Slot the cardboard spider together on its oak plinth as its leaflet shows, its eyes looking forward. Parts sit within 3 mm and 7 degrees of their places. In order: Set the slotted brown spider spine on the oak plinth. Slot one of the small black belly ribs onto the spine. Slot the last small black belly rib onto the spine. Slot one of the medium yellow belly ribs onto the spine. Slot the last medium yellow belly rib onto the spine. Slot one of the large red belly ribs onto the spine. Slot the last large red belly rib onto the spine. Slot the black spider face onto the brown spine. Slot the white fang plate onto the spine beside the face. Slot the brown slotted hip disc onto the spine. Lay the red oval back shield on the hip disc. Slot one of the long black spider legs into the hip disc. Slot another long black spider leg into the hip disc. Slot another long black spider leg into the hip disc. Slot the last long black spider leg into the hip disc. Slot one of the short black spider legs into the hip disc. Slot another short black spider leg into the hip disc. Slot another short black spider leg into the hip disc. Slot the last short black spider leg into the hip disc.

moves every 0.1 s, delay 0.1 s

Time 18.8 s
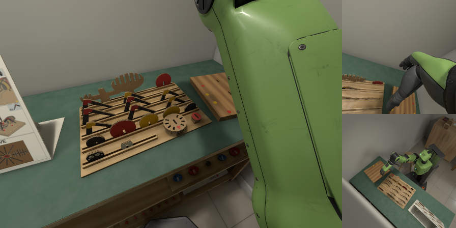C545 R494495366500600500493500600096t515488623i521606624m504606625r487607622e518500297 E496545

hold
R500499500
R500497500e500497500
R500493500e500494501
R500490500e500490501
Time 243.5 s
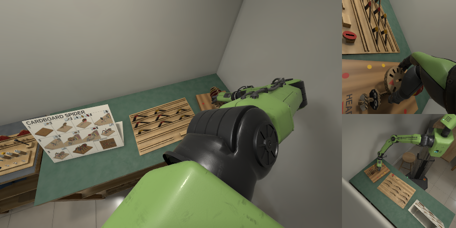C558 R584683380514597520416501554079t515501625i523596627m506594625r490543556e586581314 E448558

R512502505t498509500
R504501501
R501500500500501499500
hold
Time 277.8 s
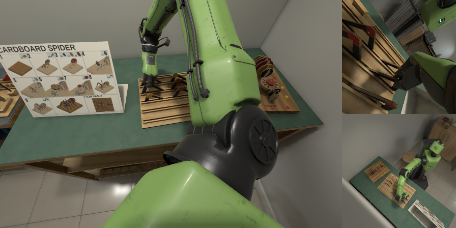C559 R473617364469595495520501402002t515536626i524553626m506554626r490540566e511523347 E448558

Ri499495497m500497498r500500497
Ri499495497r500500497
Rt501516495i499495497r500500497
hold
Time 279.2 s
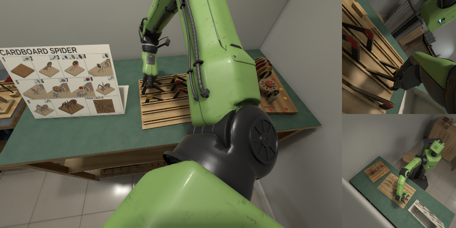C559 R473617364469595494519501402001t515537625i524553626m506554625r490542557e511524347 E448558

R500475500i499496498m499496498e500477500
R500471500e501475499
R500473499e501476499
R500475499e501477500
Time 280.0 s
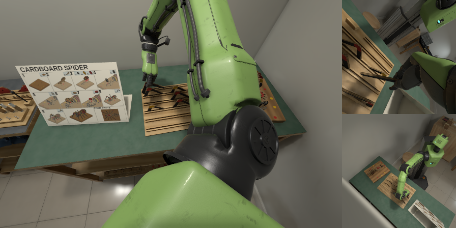C559 R473616364469595494520500402001t514538625i524552626m506556626r490543556e511523347 E448558

R500476499e500477500
R500477499e500478500
R501478500e500479500
R501477500e500478500
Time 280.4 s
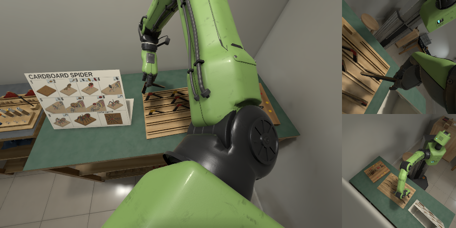C559 R473616364469595494519500402001t514538625i524552626m506556626r490543556e511523347 E448558

R501478500e500478500
R500478499e500478500
R500476499e500477500
R500476499e500477500
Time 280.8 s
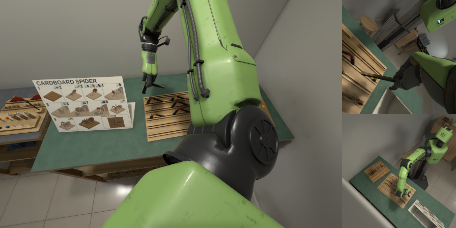C559 R473616364469595494520500402001t514538625i524552626m506556626r490543556e511524347 E448558

R501477500e500478500
R501478500e500478500
R501481500e500479500
R500485499e499481501
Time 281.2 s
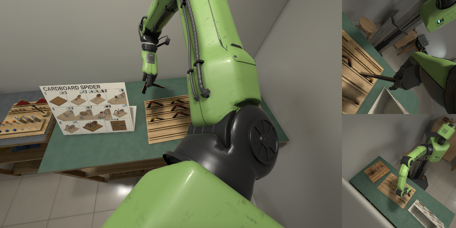C559 R473616364469595494520500402001t514538625i524552626m506556626r490543556e511523347 E448558

R500490499t506516494i499496497e499488500
R500495500
hold
Rt503514495i498491496m500494497
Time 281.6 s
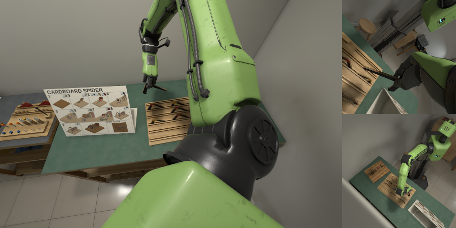C558 R474617364469595494520501402001t516540625i524556626m506556626r490543556e511523347 E448558

hold
hold
B500500498
B500500487
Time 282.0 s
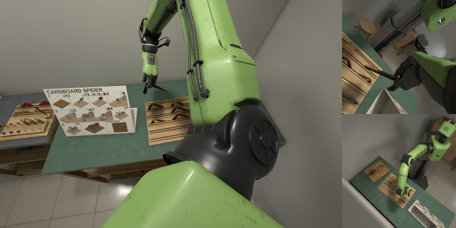C559 R473617364469595494520501402001t516540625i525556626m507556626r490543556e511523347 E448558

B500500470
R501499500500501500500 B500500453
R503499500 B500500441
B500500436
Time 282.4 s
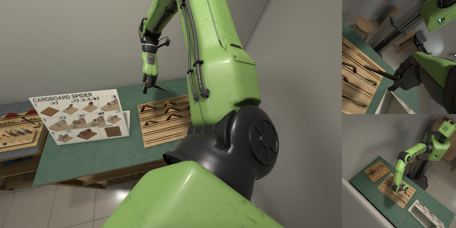C559 R474617364470595495519501402001t516540625i525556626m507556626r490543556e508523347 E448558

R501500500 B500500438
B500500446
B500500460
Rt502513496m499494497 B500500478
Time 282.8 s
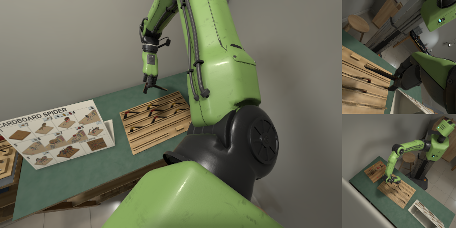C559 R474617364469595495519500402001t516540625i525556626m507556626r490543556e509523347 E448558

R498499499
hold
hold
hold
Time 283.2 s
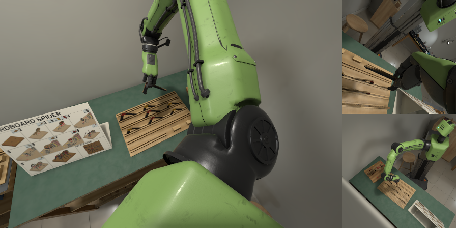C559 R474617364469595495519500402001t516539625i525556626m506555625r490543556e511523347 E448558

R500500500
hold
hold
R504503504501505501500
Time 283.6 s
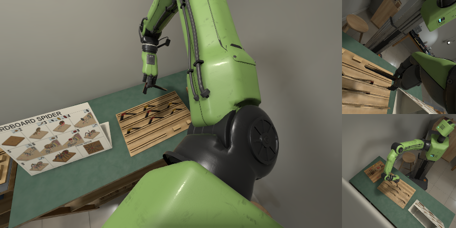C559 R473617364469595495519501402001t516539625i525556626m506555625r490543556e511523347 E448558

R509507509502511503500
R514509513502515504500
R516510515502517504500
R515511515502518505500
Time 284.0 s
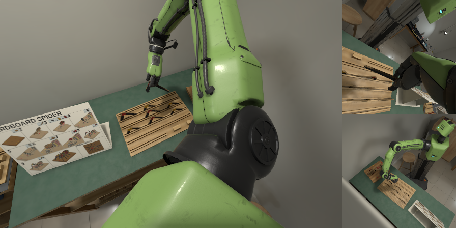C559 R478620368465594503502503400001t516539625i525556626m506555625r490543556e519524349 E448558

R513510515502518505500
R512510515502518504500
R513511515502518504500
R513512515502517504500
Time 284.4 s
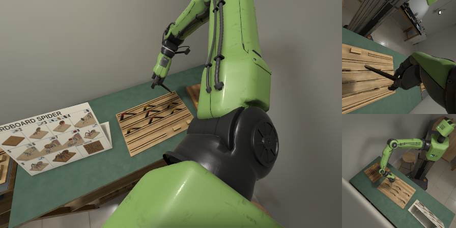C559 R484625376461591516474506404001t516539625i525556626m506555625r490543556e533529349 E448558

R513512514502517504500
R512512514502518505500
R512512515503518505500
R513512515502518504500
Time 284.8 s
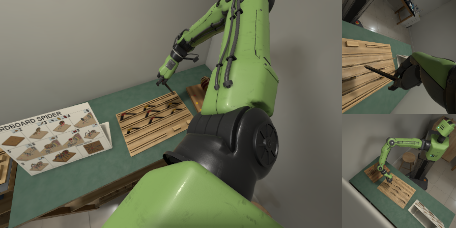C559 R489630382461588529449506414001t516539625i525556626m506555625r490543556e546535348 E448558

R512511515502518504500t501513495
R512512514502518504500
R512512514502518504500
R512512514502518504500
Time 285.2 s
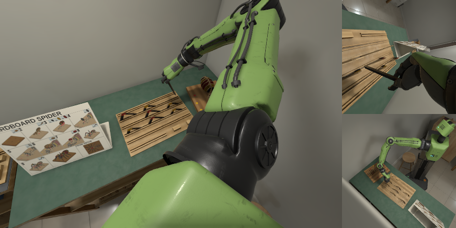C559 R495635389466584541428504431001t516539625i525555626m506555625r490543556e556542345 E448558

R511512514503518504500
R511512513503518504500
R511511513502517503500
R511511512502518503500
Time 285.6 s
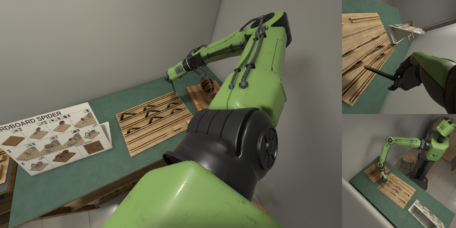C559 R500640396474581552412501453001t516539625i525555626m506555625r490543556e565551341 E448558

R511511512503518503500
R511511511503518503500
R511511511502518503500
R511510510502518503500
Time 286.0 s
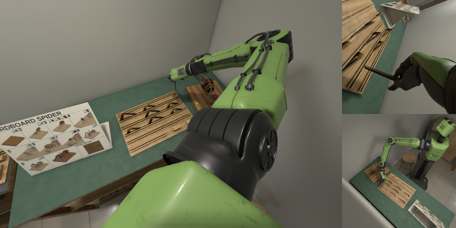C559 R506645401486578561402498479001t516539625i525555626m506555625r490543556e571559337 E448558

R511510510502518503500
R511509509502519502500
R511509509502518502500
R510508508502518502500
